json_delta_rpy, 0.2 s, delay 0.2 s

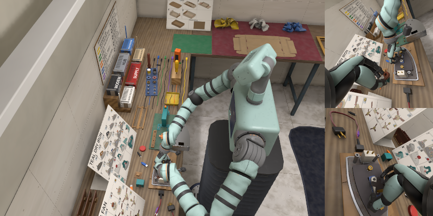R 394 35 50, -22 -4 -97, 78 59 -20, 32, tips 13 8 92, 13 70 92, 6 37 62. L 386 174 203, 0 0 -100, -65 76 0, 10, tips 11 -27 104, 19 -49 105, 4 -49 106. Base. Camera 275 881 1487, 9 -67 -74, -99 -12 -1

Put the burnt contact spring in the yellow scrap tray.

{"right": {"position": {"x": -0.1, "y": -0.1, "z": 2.5}, "rotation": {"roll": -0.1, "pitch": -1.6, "yaw": -3.3}, "grip": 0.22, "thumb": {"thumb_x": -0.1, "thumb_y": 2.3, "thumb_z": -0.4}, "index": {"index_x": -0.1, "index_y": -2.1, "index_z": 0.0}}, "left": {"grip": 0.00}}
